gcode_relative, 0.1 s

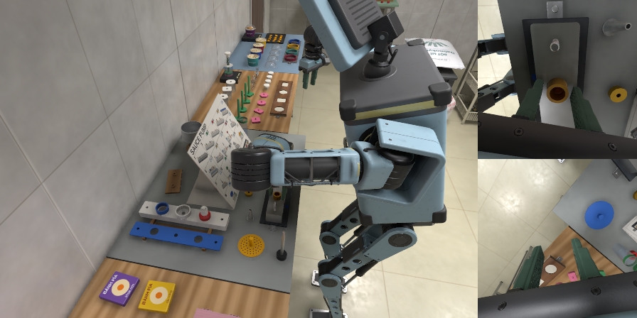R 256 -398 282, 0 -1 -100, 59 81 0, 41. L 317 87 71, 0 0 -100, 97 -24 0, 39. Base. Camera 246 893 916, 20 -74 -64, -97 -23 -3

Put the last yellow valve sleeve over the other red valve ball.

T1 G91 G1 X0.1 Y0.0 Z1.8 A0.0 B0.0 C0.0 S43.7
T2 G91 G1 X0.6 Y2.8 Z19.2
